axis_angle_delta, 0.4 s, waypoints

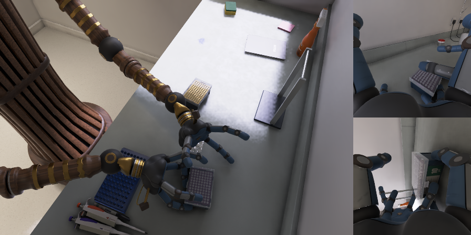R 969 -174 72, 96 23 -18, -29 65 -70, 145, tips 0 -82 179, 82 -8 179, -9 83 178, -83 0 179. L 1009 -107 119, 79 -61 -2, -42 -57 70, 195, tips 0 137 159, 137 0 162, 0 -137 162, -137 0 162. Camera 1002 -414 823, -22 50 -84, 91 42 1

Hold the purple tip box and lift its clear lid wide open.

right position: 0.0 -0.2 -0.8; rotation: -0.03 0.97 -0.24 0.4; gripper: 13.0; thumb: 0.0 0.0 0.0; index: -1.1 4.0 -0.4; middle: 4.1 -2.0 -0.4; ring: 0.0 0.0 0.0
left position: 0.3 0.1 0.1; thumb: 0.0 0.0 0.0; index: 0.1 0.0 -0.1; middle: 0.0 -0.1 -0.1; ring: 0.0 0.0 0.0
